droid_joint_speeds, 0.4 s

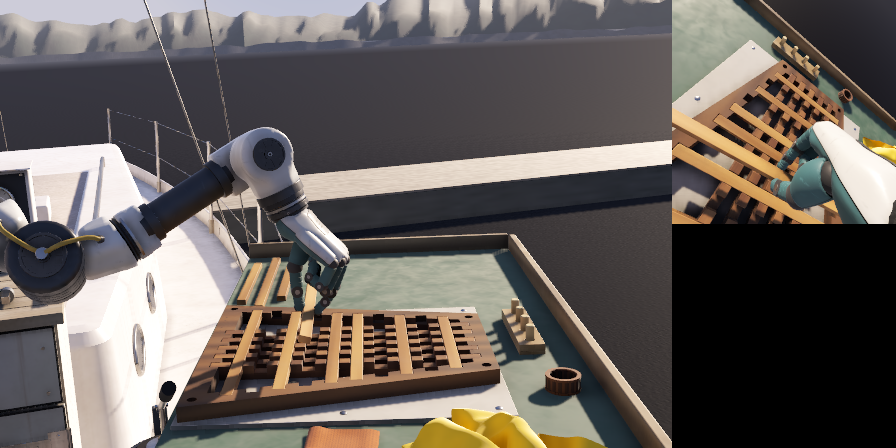R joints 36 35 79 20 -96 28, 517 -500 81, -19 16 -97, 77 -59 -25, 4, tips 14 33 125, 16 59 125, 7 45 64, -10 42 57, -22 41 52. Torso joints 391. Base. Camera -90 -1490 448, 54 81 -21, 83 -56 -5

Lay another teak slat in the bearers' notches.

[-0.03, 0.14, -0.04, 0.17, 0.02, -0.03, 1.00, 0.000, 0.000, 0.000, 0.000, 0.000, 0.000, 0.000, 0.000, 0.000, 0.000, 0.000, 0.000, 0.000, 0.000, 0.000, 0.000, 0.000, 0.000, 0.000]
